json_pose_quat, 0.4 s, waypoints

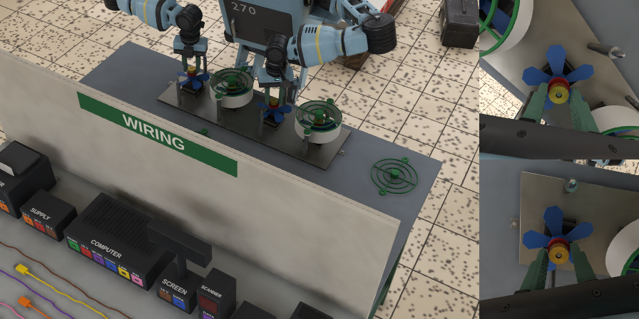R 351 -139 113, 0 0 -100, -29 96 0, 34. L 382 188 114, 0 0 -100, 50 -86 0, 34. Base. Camera 1823 712 1445, -63 -28 -73, -42 91 1
{"right": {"position": [0.351, -0.139, 0.113], "rotation": [0.001, -0.145, 0.989, 0.000], "gripper": 0.034}, "left": {"position": [0.382, 0.188, 0.114], "rotation": [0.000, 0.965, 0.261, 0.000], "gripper": 0.034}, "base": [0.000, 0.000, 0.000]}

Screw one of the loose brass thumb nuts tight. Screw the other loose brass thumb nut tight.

{"right": {"position": [0.351, -0.139, 0.112], "rotation": [0.001, -0.552, 0.834, 0.001]}, "left": {"position": [0.382, 0.188, 0.113], "rotation": [0.000, 0.763, 0.646, 0.000]}, "base": [-0.001, 0.000, 0.000]}
